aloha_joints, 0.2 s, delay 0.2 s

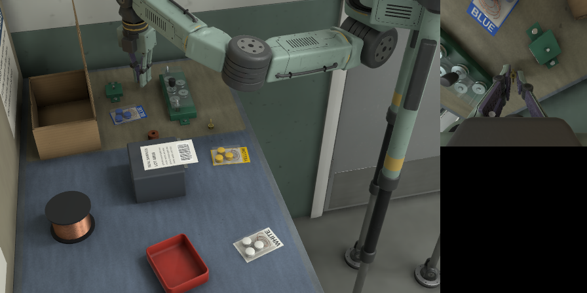R joints -55 98 83 85 -97 -98 -113, 784 120 37, 0 0 -100, 99 -14 0, 11. Torso joints 578. Base. Camera 213 1277 895, 22 -72 -66, -96 -29 0
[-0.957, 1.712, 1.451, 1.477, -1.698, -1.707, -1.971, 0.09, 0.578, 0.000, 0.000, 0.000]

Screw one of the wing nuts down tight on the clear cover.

[-0.997, 1.816, 1.388, 1.587, -1.821, -1.750, -2.459, 0.06, 0.578, 0.000, 0.000, 0.000]
